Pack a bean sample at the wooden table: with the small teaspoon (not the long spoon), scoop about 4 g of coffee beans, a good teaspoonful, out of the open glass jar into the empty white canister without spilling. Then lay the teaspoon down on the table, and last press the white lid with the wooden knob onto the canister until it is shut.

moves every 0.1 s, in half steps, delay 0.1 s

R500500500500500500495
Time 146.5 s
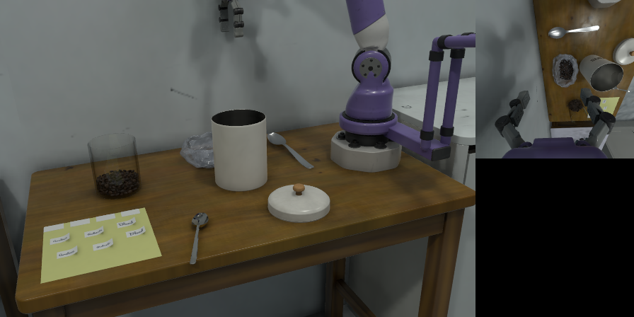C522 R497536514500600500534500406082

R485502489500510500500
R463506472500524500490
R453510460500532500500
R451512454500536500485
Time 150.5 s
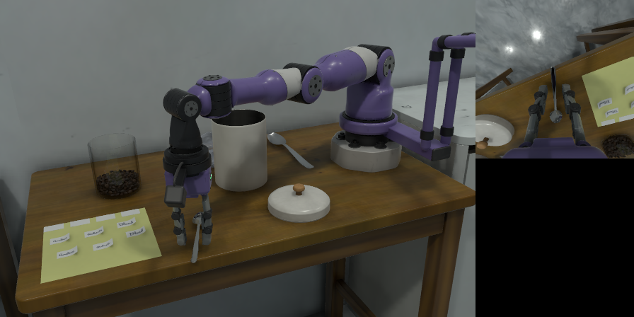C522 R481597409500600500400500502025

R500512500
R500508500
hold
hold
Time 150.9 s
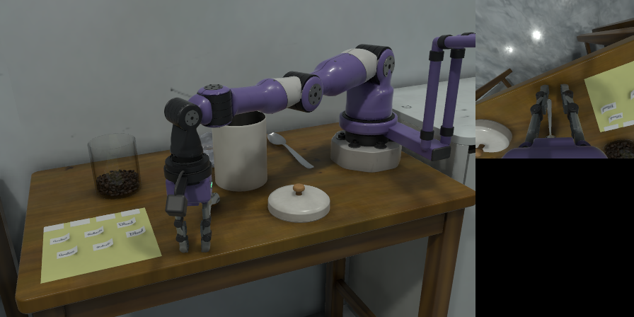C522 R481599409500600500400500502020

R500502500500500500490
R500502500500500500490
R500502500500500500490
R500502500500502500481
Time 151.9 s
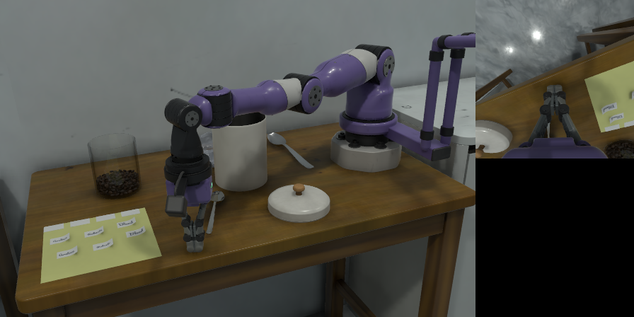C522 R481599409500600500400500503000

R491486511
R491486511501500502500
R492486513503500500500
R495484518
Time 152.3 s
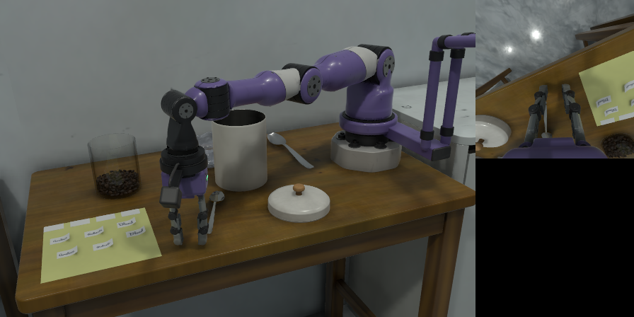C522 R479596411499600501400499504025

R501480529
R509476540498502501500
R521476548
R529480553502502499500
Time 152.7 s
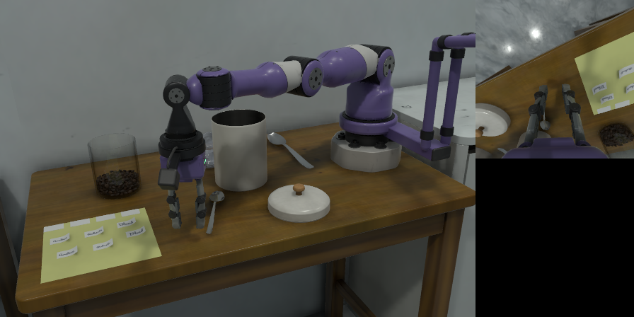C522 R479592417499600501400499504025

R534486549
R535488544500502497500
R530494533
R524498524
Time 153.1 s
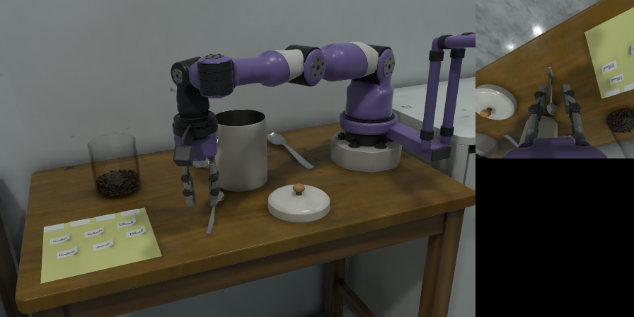C522 R484588426502600503400502505025

R523498523
hold
hold
hold
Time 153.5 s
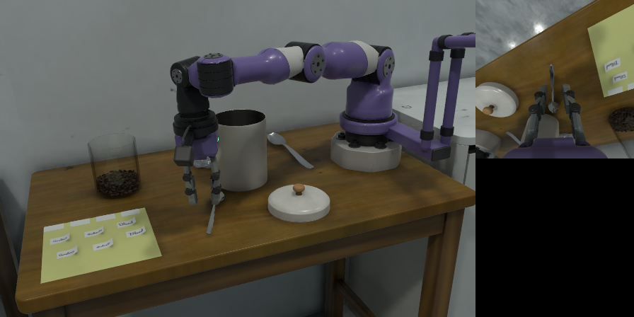C522 R484588427503600504400503506025

hold
R520498522493502507500
R519498523493504507500
hold
R519500523491506508500
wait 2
R520484522507500510500
R525470522520496511500
R522468514518492512500
R519474513517494510500
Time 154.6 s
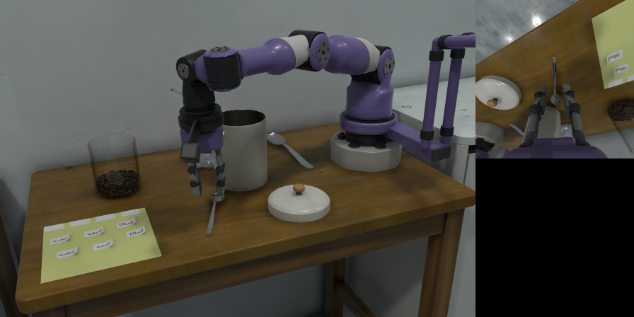C522 R487584429501599512400500505025

R517474515517494507500
R518474519517496507500
R518472526518500509500
R520472532518502512500
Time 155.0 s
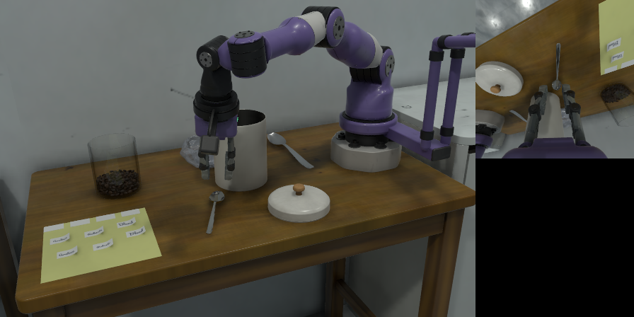C522 R491578432493596525400493500025

R516474540519506513500
R505476550519514516500
R486490544511510516500
R463516513494496509500
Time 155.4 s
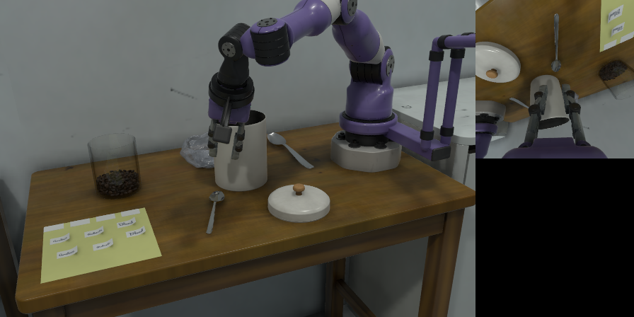C522 R493572441485591539402482504025

R453532484478490500500
R463534465469492495500
R478534457465498492500
R490534458466502487500
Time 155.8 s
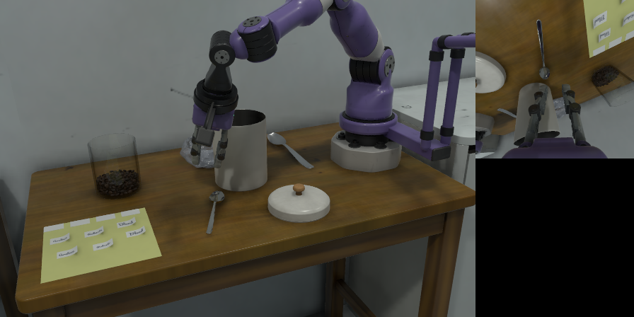C522 R485578439482595527402481502025

R501534463469504483500
R511534470472506481500
R515530480479506480500
R508516490488504489500
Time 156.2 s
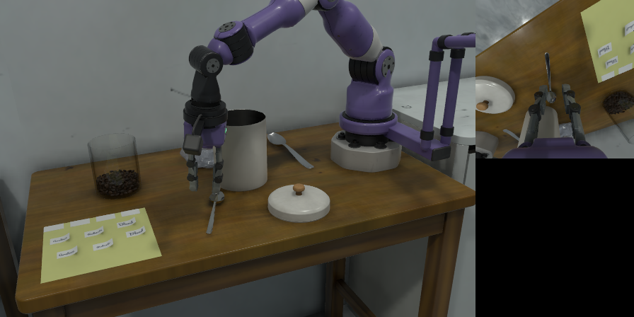C522 R485585431494600506401494508025

R502506496494502495500
hold
hold
hold
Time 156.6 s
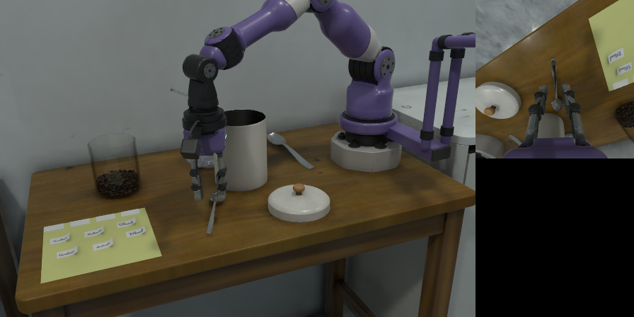C522 R487588430500600500401500511025

hold
hold
R499524498500496500496
R500548497500494500500
R500548497
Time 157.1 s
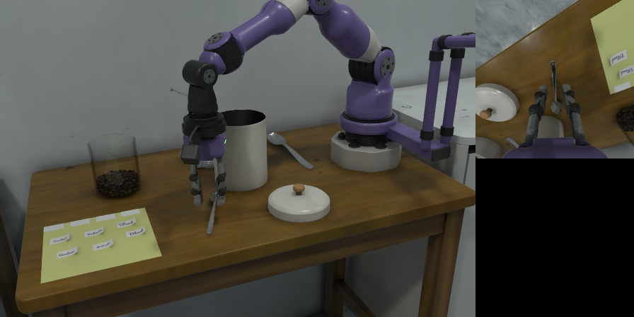C522 R486592430500600500400500509025

R502536499
R500524500
R500514500
hold
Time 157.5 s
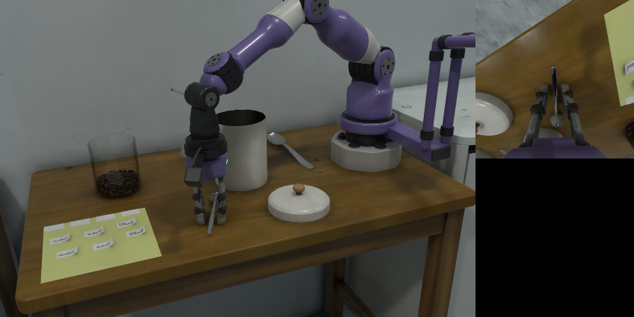C522 R487599429500600500400500508021

hold
hold
R500502500500500500479
hold
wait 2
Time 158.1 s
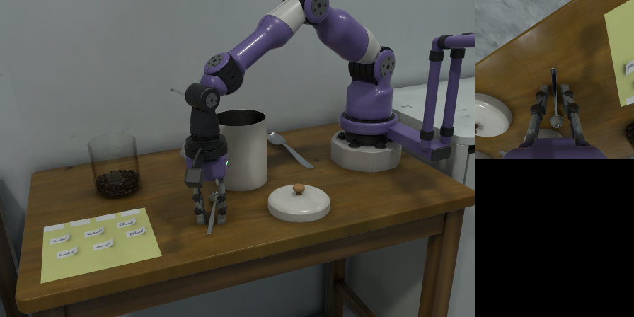C522 R486599429500600500400500508019

hold
hold
hold
hold
R488462504495504503500
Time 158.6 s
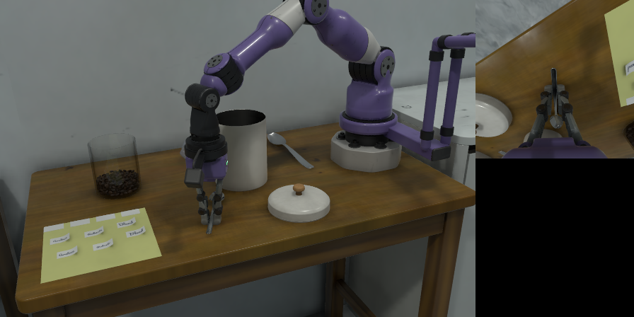C522 R486599429500600500400500508007

R474426508490510507500
R459422514484516509500
R445436519481520511500
R439450521479522512500
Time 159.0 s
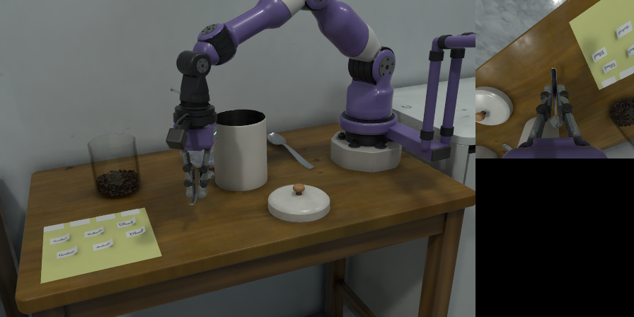C522 R479585432494599491402496517007

R438460523479522515500
R441464527479522515500
R442468528478522513500
R445470529476522512500
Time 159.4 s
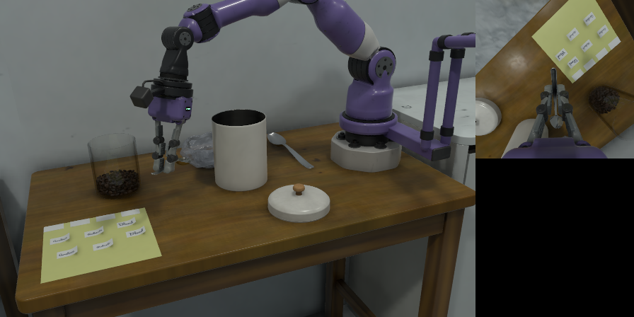C522 R466576437482595476407491535007

R446470530478522510500
R448472531479520512500
R455476529481518511500
R472484519487512506500
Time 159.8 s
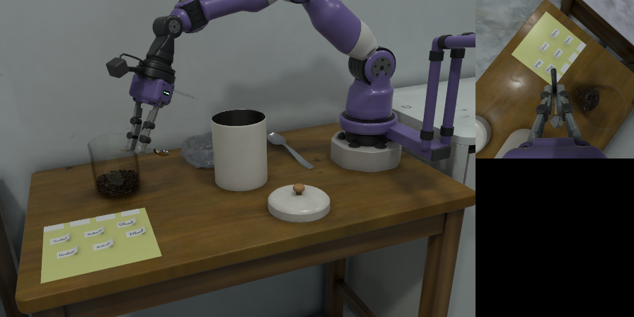C522 R454570444469588464415491551007

R490494510495504503500
R497498502498502501500
hold
hold
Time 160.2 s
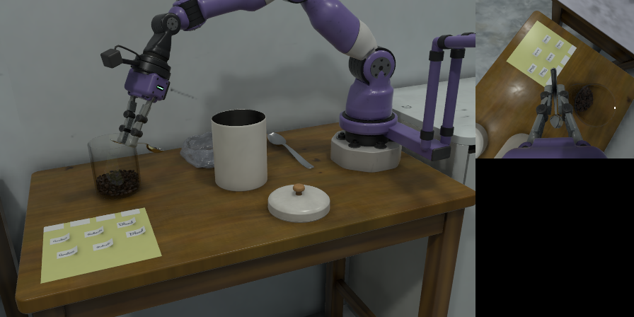C522 R451568446466586462417491555007

hold
hold
R480460502494502509500
R457424505491504518500
R441426509486504525500
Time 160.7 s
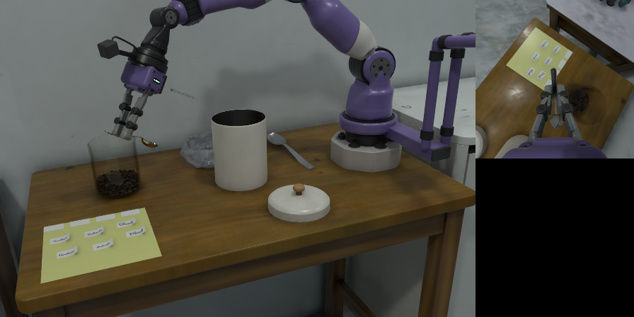C522 R448562446461583460418489556007

R431446516481504528500
R439474528479504526500
R453498538477502523500
R478516535474498518500
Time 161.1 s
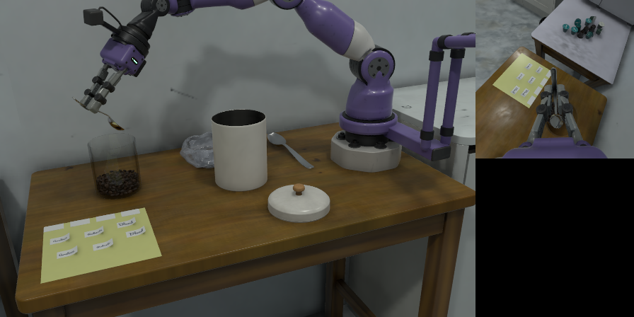C522 R435553451446568451422482560007

R499528527469496512500
R509536523465496510500
R510544522465494510500
R509548520468496510500
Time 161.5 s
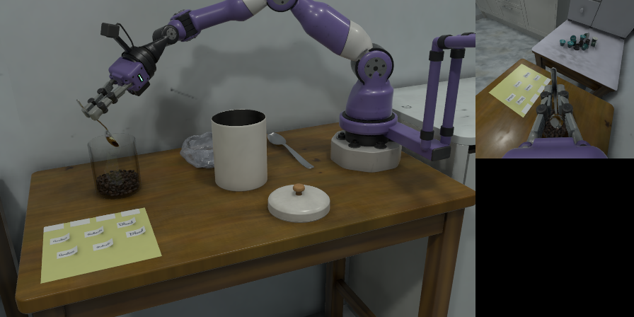C522 R435560457441548435422489562007

R507552517472498509500
R502552510483500507500
R501548504494500502500
R501540502500498497500
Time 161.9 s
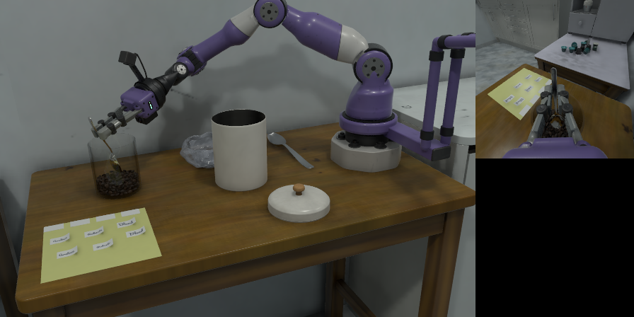C522 R436571460440532427422495562007

R501530502502498496500
R500520503509498492500
R501512502514496488500
R503506500515494490500
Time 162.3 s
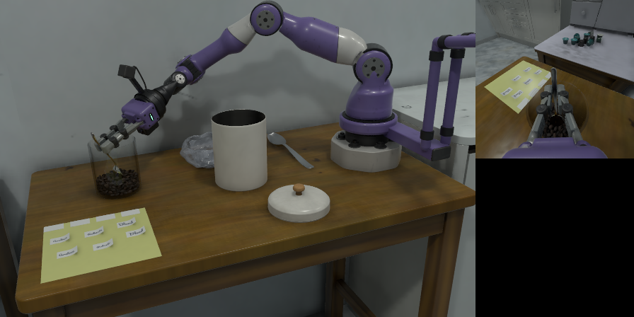C522 R436577460443538427420496560007

R501504502513494491500
R500500500513496491500
R502498499513496491500
R500494497511496492500
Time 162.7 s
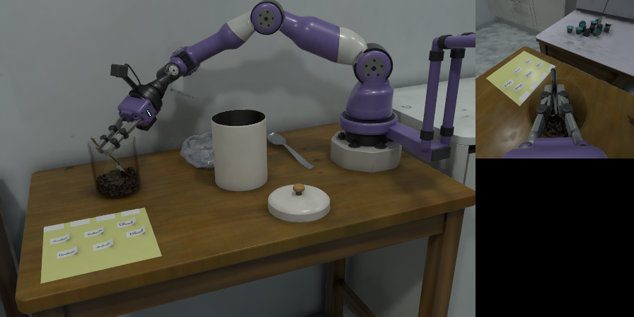C522 R436577460449549430418496557007

R500492497511494492500
R500490497511494495500
R502490496510494498500
R502490496512492496500
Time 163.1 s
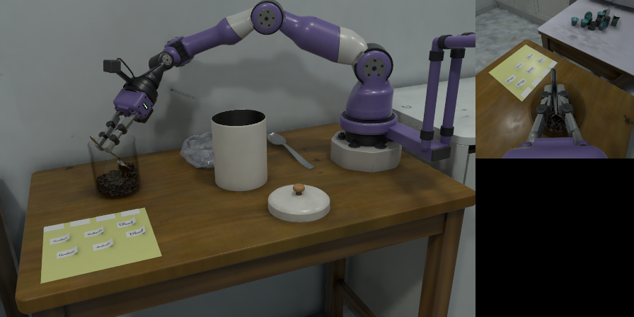C522 R437575460455558432415495553007

R501490494513492498500
R500490490514494500500
R501490487516494499500
R502490489519492499500
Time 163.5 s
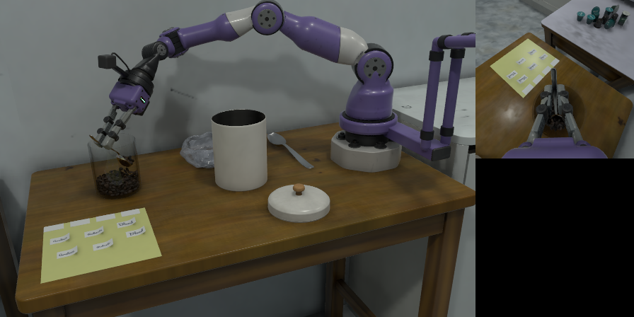C522 R437573458459566437412491547007

R502490486522490500500
R504490485524488500500
R507494483527486503500
R507498483529484504500
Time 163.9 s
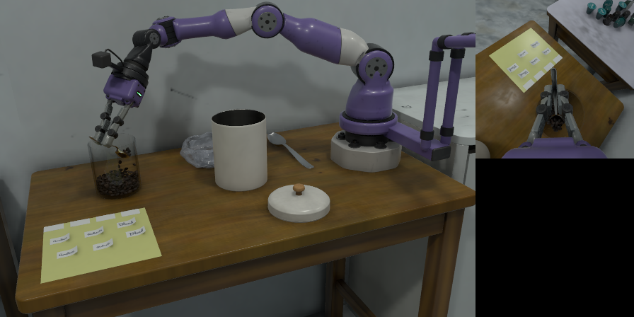C522 R438571455464576446409484538007

R509500484531482503500
R510502486529480504500
R510504486529480504500
R511506488529480504500
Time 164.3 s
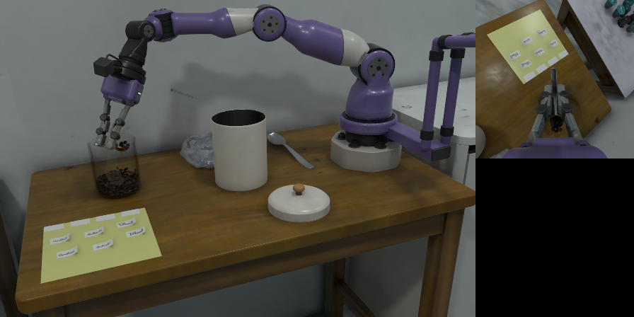C522 R440571451468586460405474519007

R510506490528478502500
R511504492528476502500
R513504491527476503500
R514500488522474504500
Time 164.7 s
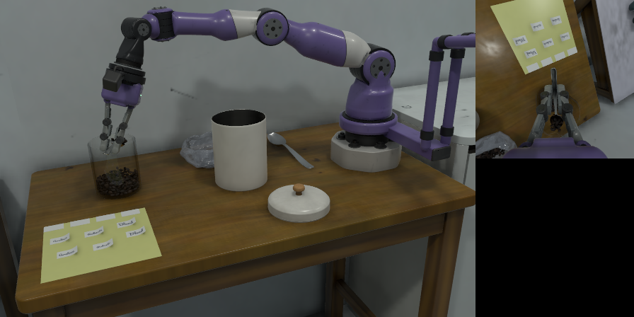C522 R442573449472593475405470496007

R515496487522474504500
R512492486521476502500
R509488489517480500500
R507494493
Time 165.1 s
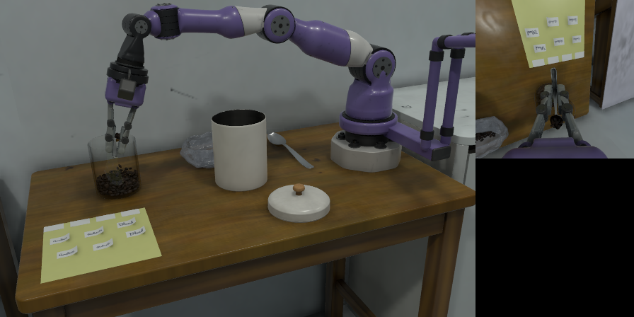C522 R445571447474595485408471473007

R503500498503498500500
R500500500
hold
hold
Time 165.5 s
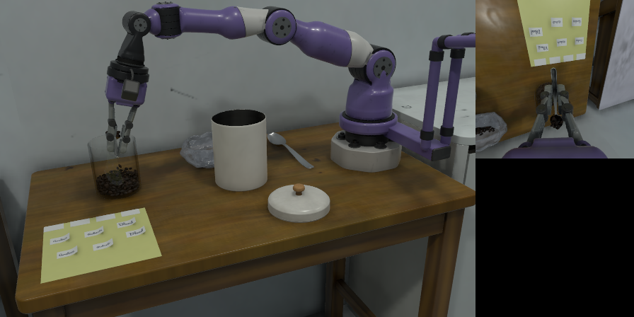C522 R446571446474596487409471470007

hold
R510492500506500498500
R522482500512498496500
R530480498511500495500
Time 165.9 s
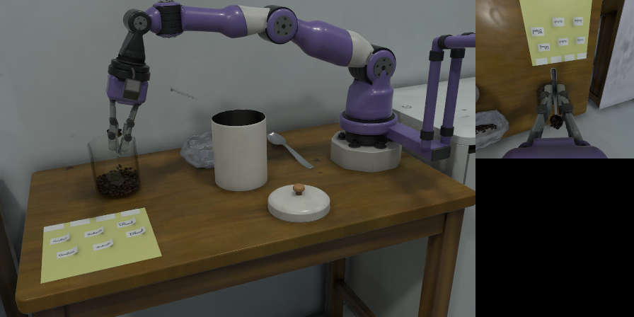C522 R447570446475596490409473469007

R539484500510500493500
R544486504510500493500
R548488506508502494500
R552490505505502494500
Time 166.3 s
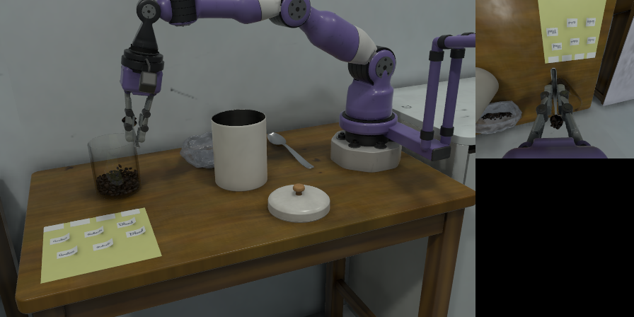C522 R456566446479598497408479467007

R552492505504504492500
R554496504504506492500
R554496504503506493500
R555496506503506493500
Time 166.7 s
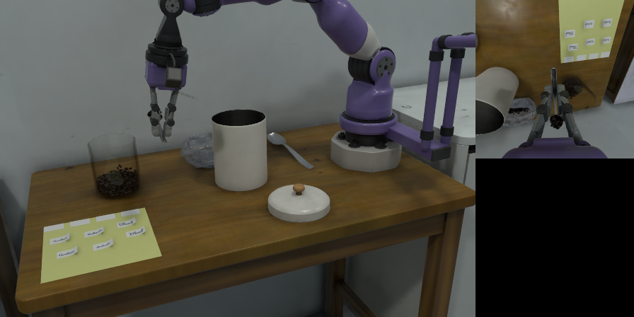C522 R468564447483599501406484470007

R555496506503508493500
R557496504503510493500
R556498503503510493500
R554498504501510494500
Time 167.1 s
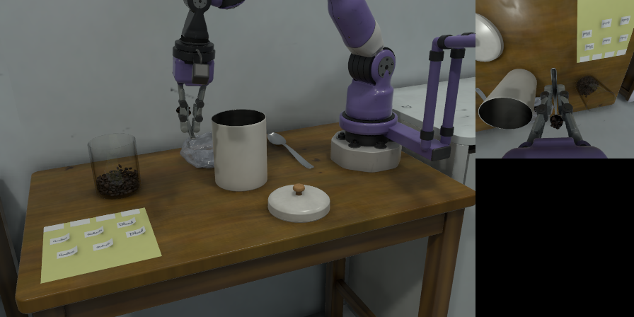C522 R480564448487599504404488475007

R557498504501512494500
R554498504500514493500
R551498503498516490500
R548498503495518489500
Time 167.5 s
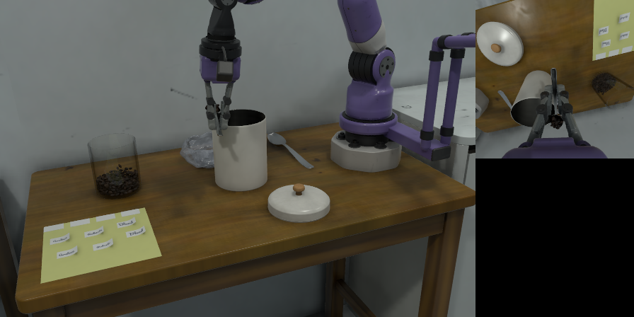C522 R492563449492600505401492485007

R542498500489520491500
R523496501478520493500
R505496504471520496500
R496496505467516498500
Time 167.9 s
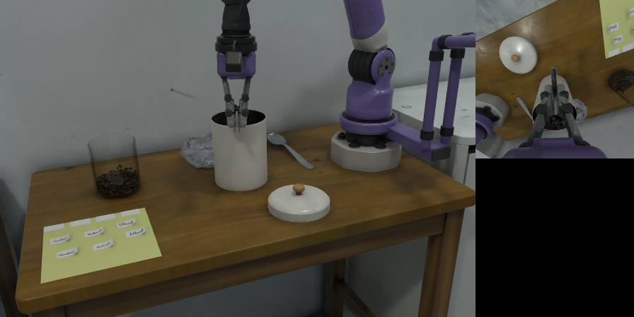C522 R499563450497600493400497500007

R495494506466512500500
R496494508464510501500
R495494511463508504500
R495494513465508505500
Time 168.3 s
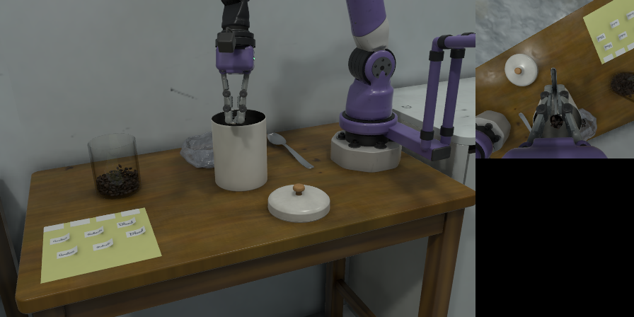C522 R498561451495594467400498510007

R496494515465508505500
R499496516465508505500
R499496516466510507500
R498496518466510507500
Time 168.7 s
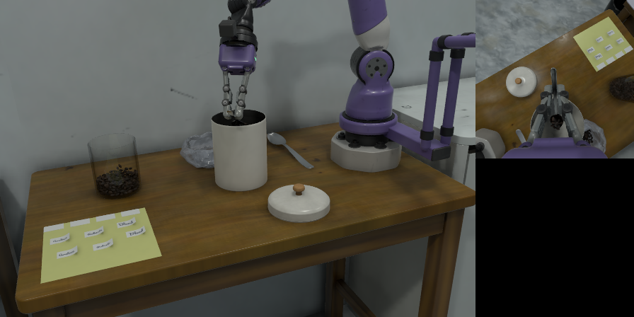C522 R497560455488581442401497517007

R498496518466508507500
R501494519466508507500
R502492520467508508500
R502492520465508510500
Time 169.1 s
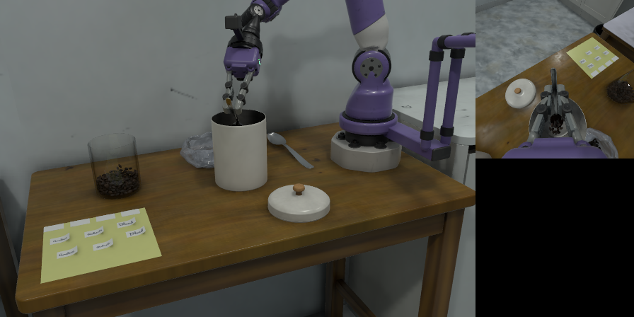C522 R497559459479561424403497525007

R501494519465508510500
R503494518470508509500
R502488513480510506500
R497470500503510500500
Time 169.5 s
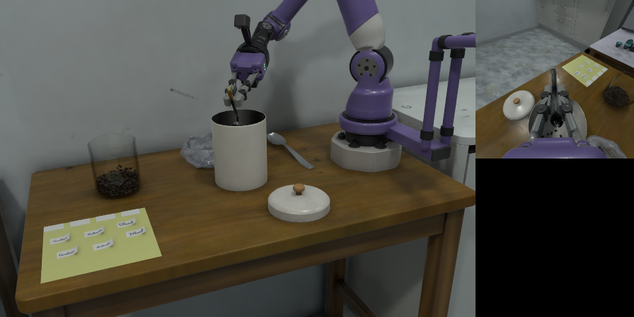C522 R498557463469539413405497532007

R494454485525508495500
R494450477534504493500
R492452481533502494500
R485462496528500505500
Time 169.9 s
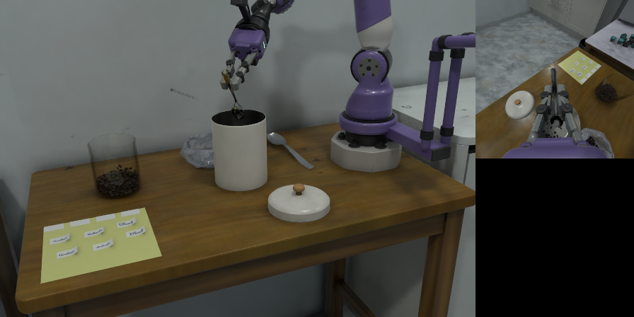C522 R497547460467556424407494536007

R475478513521498517500
R468500524517494527500
R467518533517492532500
R469526536521494530500
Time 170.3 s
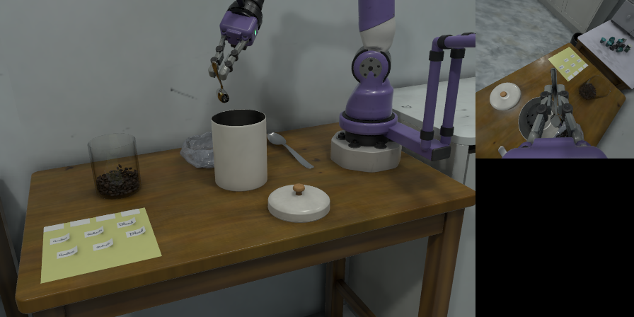C522 R491544463460562432408474530007

R472528534520496525500
R483520521513496515500
R492508510505498507500
hold
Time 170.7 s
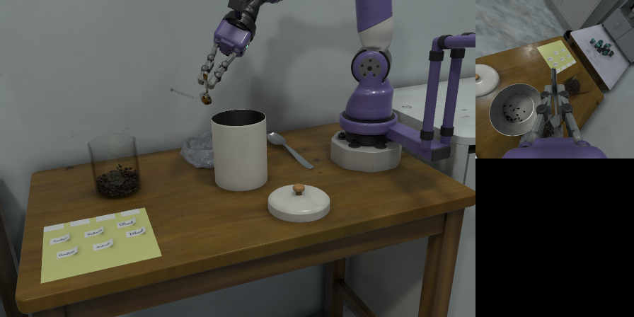C522 R486549469453563438413457523007

hold
hold
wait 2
R455494502501508494500
R409490502502514489500
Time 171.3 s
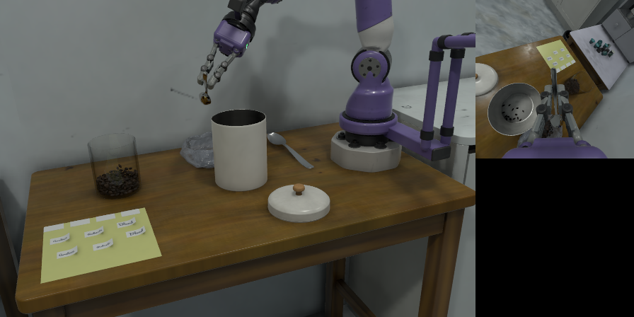C522 R484549470452563439413458524007

R397492496502516489500
R397492489499520491500
R397494479497522492500
R398498469495524493500
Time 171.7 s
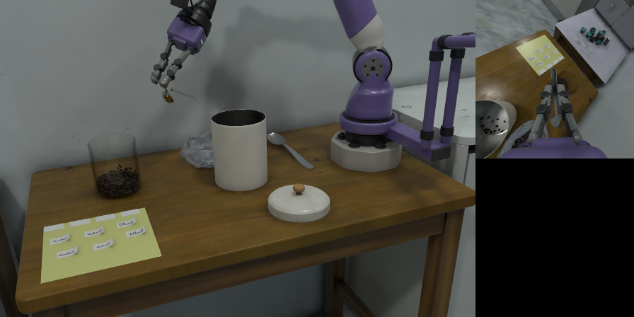C522 R461547468452568445413466535007

R403502458491524494500
R408508452489526495500
R416520446487528495500
R429530450482524495500
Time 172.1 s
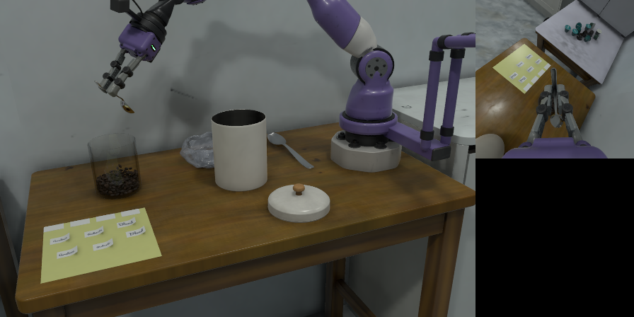C522 R440549458446568451419474552007

R460532477476512500500
R493530507469500507500
R508532521465496510500
R510538522465494510500
